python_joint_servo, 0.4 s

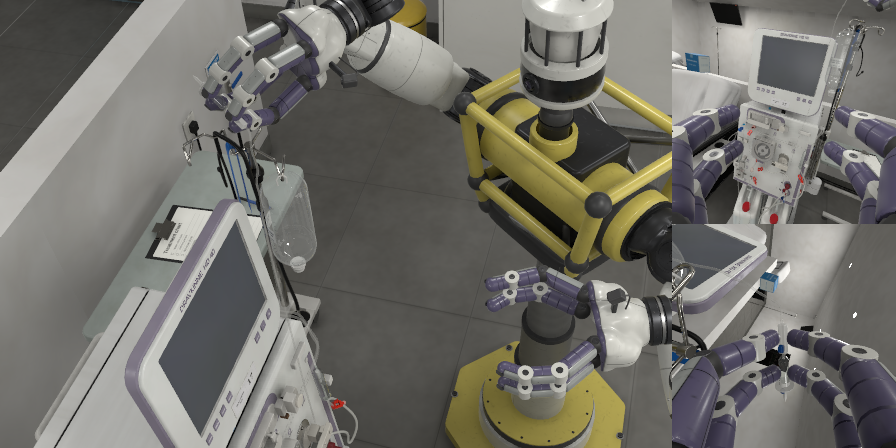R joints 134 20 -74 84 -122 80 -139, 780 -58 1746, 98 14 -13, 8 31 95, 8, tips 29 -17 234, 29 16 234, -29 17 234, -29 -17 234. L joints 43 47 22 143 -100 84 -57, 540 372 1376, 83 -55 -7, -54 -83 15, 135, tips 29 85 235, 29 -76 235, -29 -76 235, -29 76 235. Torso joints 570. Camera 1164 1000 2607, -32 -61 -73, -83 55 -10
right.servo_j([2.331, 0.344, -1.286, 1.461, -2.135, 1.400, -2.430])
right.gripper.move(0.008)
right.move_thumb(0.029, -0.017, 0.234)
right.move_index(0.029, 0.016, 0.234)
right.move_middle(-0.029, 0.017, 0.234)
right.move_ring(-0.029, -0.017, 0.234)
left.servo_j([0.757, 0.817, 0.388, 2.504, -1.748, 1.472, -0.997])
left.gripper.move(0.135)
left.move_thumb(0.029, 0.085, 0.235)
left.move_index(0.029, -0.076, 0.235)
left.move_middle(-0.029, -0.076, 0.235)
left.move_ring(-0.029, 0.076, 0.235)
torso.move(0.570)

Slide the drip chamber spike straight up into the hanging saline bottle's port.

right.servo_j([2.375, 0.205, -1.384, 1.511, -2.278, 1.479, -2.305])
right.gripper.move(0.000)
right.move_thumb(0.029, -0.004, 0.228)
right.move_index(0.029, -0.005, 0.224)
right.move_middle(-0.029, -0.005, 0.224)
right.move_ring(-0.029, 0.006, 0.224)
left.servo_j([0.755, 0.814, 0.392, 2.504, -1.745, 1.471, -1.000])
left.gripper.move(0.112)
left.move_thumb(0.029, 0.069, 0.235)
left.move_index(0.029, -0.068, 0.235)
left.move_middle(-0.029, -0.068, 0.235)
left.move_ring(-0.029, 0.068, 0.235)
